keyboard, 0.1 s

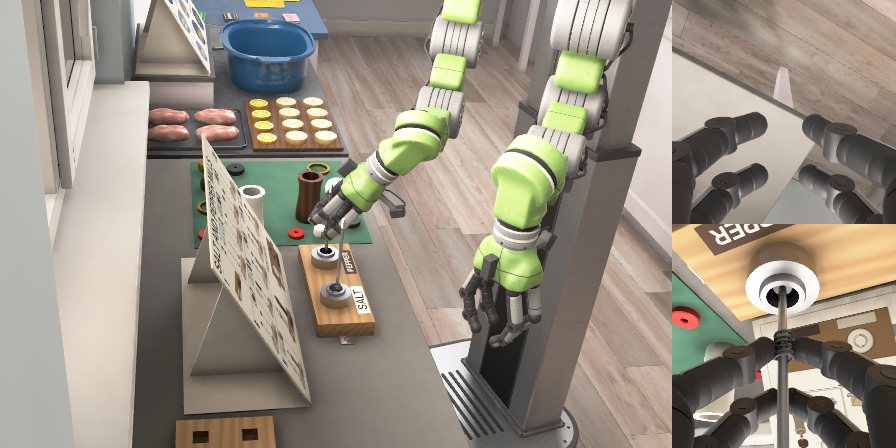R 34 772 1286, -59 80 12, -18 1 -98, 8, tips 19 -12 146, 18 12 147, -18 5 146, -18 -7 146. L 284 710 925, 0 100 0, 60 0 -80, 21, tips 18 18 147, 18 -18 147, -18 -18 146, -18 18 147. Base. Camera 887, 4 51 86, 100 -8 0

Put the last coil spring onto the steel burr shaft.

R> f8 x8
